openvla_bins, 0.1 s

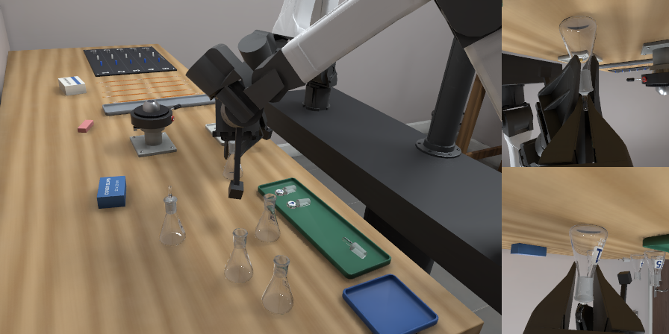R -36 -24 827, -45 79 -42, 86 25 -44, 20. L -33 -58 803, -12 -8 99, -99 3 -12, 5. Camera 417, 4 -88 -47

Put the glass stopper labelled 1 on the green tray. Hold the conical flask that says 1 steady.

128 128 127 127 128 128 55 128 127 127 127 125 126 0
